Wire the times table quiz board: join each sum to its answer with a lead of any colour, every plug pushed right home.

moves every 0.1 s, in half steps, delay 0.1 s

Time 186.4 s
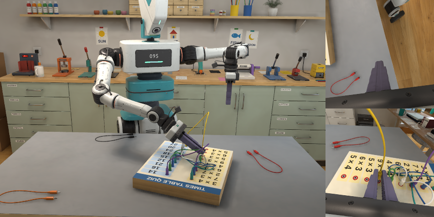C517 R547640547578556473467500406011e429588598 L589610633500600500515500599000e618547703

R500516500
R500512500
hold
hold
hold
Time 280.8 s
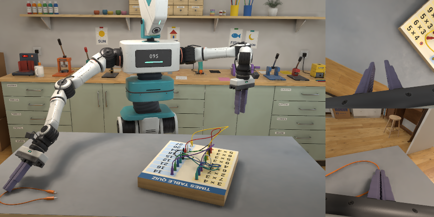C517 R354656497459558430414500550002e380586613 L598613604500600500418500442028e614545678

R509456505504500494500
R511448506505502491500
R515436509509502490500
R518426512510502487500
R521418513510502487500
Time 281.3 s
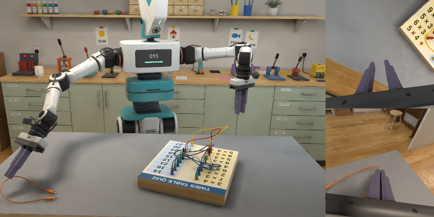C517 R357642499463565433414504551002e373578615 L598612604500600500418500442028e614545678

R525410513511502484500
R529406516513504484500
R530406520513506484500
R533412525512506482500e495462493
R537418530514508481500
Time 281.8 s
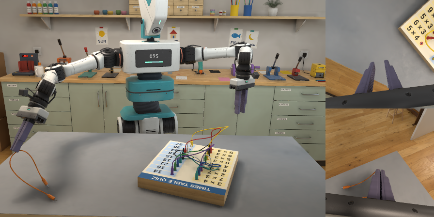C517 R366614505472577443418512556002e368565616 L598613604500600500418500442028e614545678

R540426537514510481500
R548436545514512481500
R550448555512514482500
R555458563512516482500
R559470572514518483500
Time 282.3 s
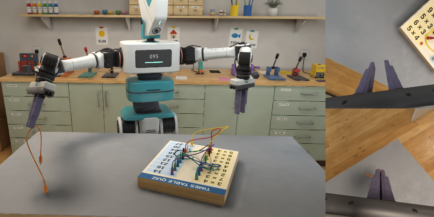C517 R378598516480586453426518565002e367560616 L598612604500600500418500442028e614545678

R565480581514520483500
R568488588513520484500
R571496594513522484500
R572500597515524485500
R574500597515524485500
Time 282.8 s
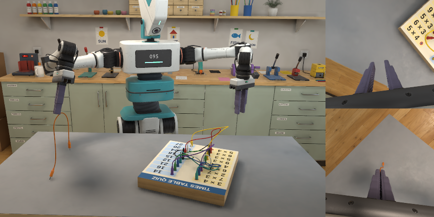C517 R397594540486593467443520580002e365559619 L598612604500600500418500442028e614545678

R574502597513524486500
R575502598514526487500e501496497
R575500598516526487500e507482491
R574500597516524487500e507474491
R573502595517524488500e509472490 Le500498500
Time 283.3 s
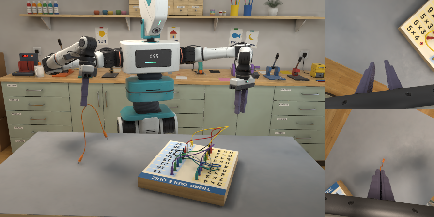C517 R419593570492598482467515593002e365556618 L598613604500600500418500442028e614545678

R574504590517524488500e513472486 Le500498500
R567510576514524492500e516480482
R560518559513522494500e523486477
R553528538511518495500e525492476
R543536519510514498500e523500477
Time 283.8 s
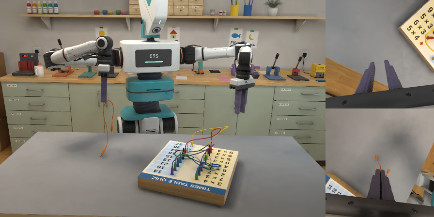C517 R436596588496600495488505599002e370551613 L598612604500600500418500442028e614544678

R532548497507512501500e522504480
R525558478503508503500e524512479
R518564455502506506500e528524475
R509574440501504508500
R504586429498502512500
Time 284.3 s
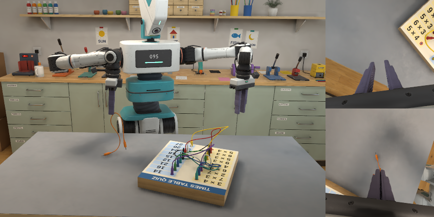C517 R442613580491600501495499600002e378555606 L598612604500600500418500442028e614545678

R502592423497500512500
R502594423497498512500
R501594426497498512500
R499592433497500512500
R500586439496500511500
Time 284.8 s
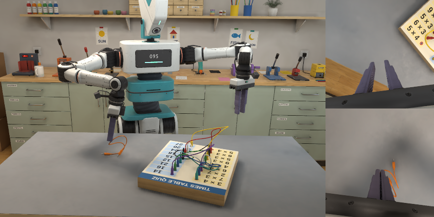C517 R442636562479598501495499600002e389562599 L598612604500600500418500442028e614545678

R502576449496498511500
R503564457497498508500
R503554466498500505500
R502544473498500505500
R501532482
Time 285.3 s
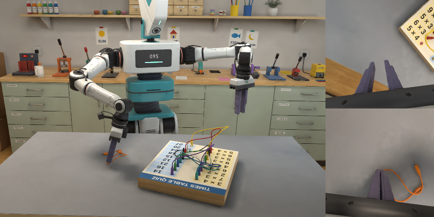C517 R442655550471596500496499600002e403571595 L598612604500600500418500442028e614545678

R500520489
R499508494
hold
hold
hold
